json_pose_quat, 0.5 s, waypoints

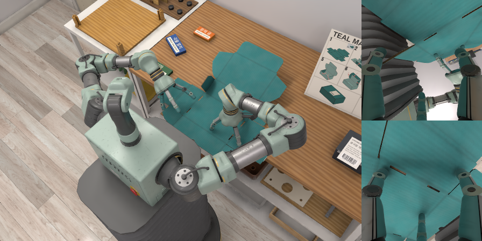R 408 -100 14, 0 0 -100, -100 -2 0, 142, tips 0 -82 147, 71 41 146, -71 41 146. L 338 125 71, -12 -78 -62, 99 -10 -7, 142, tips 0 82 147, 74 -42 145, -70 -41 147. Base. Camera -248 -616 1346, 35 45 -83, 67 -74 -12
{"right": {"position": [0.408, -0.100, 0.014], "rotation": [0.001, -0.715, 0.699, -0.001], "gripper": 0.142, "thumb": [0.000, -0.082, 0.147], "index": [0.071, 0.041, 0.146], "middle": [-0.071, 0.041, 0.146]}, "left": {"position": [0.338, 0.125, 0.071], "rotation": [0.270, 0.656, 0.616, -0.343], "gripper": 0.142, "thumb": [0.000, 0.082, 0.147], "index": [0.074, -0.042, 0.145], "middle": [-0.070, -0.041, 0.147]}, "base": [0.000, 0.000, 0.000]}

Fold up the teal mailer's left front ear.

{"right": {"position": [0.409, -0.101, 0.001], "rotation": [-0.001, -0.711, 0.703, 0.000], "gripper": 0.134, "thumb": [0.000, -0.077, 0.148], "index": [0.057, 0.034, 0.151], "middle": [-0.066, 0.033, 0.149]}, "left": {"position": [0.341, 0.066, 0.107], "rotation": [0.271, 0.655, 0.616, -0.344], "thumb": [0.000, 0.081, 0.147], "index": [0.068, -0.040, 0.147], "middle": [-0.070, -0.042, 0.147]}}
